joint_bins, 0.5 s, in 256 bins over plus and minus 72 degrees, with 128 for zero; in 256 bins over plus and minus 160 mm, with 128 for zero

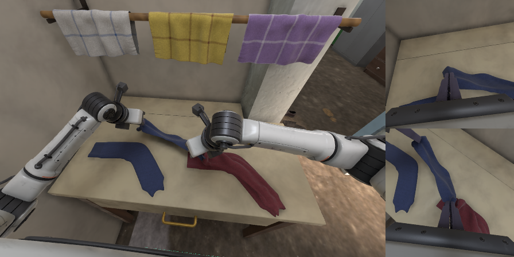R joints 67 22 -82 112 -131 83 56, 446 15 876, 36 22 -91, 52 -85 0, 4. L joints 26 38 -25 109 30 -84 31, 565 279 875, 57 -1 -82, -1 -100 0, 3. Torso joints 371. Base. Head 6 49. Camera 148 8 1338, 66 7 -75, 10 -100 0

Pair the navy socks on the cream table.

128 115 126 121 124 131 134 0 122 139 135 128 138 135 123 0 128 128 128 128 128 128
